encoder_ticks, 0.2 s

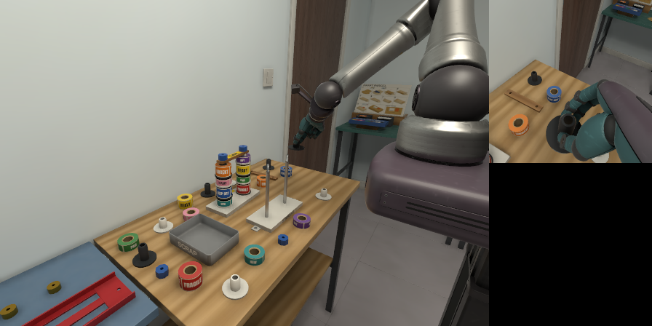R joints 78 53 63 128 52 -55 -22, 470 -221 1036, 46 10 -88, 19 -98 0, 17, tips 15 30 124, 24 62 125, 6 63 125, -10 43 56, -22 42 50. Torso joints 816. Base. Camera 61 599 1283, 59 -73 -35, -78 -63 0
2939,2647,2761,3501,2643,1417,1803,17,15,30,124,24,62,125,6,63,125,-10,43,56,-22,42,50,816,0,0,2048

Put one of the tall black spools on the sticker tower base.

2926,2580,2836,3555,2711,1419,1793,2,16,42,121,23,56,123,6,58,123,-11,43,56,-21,41,51,816,0,0,2048
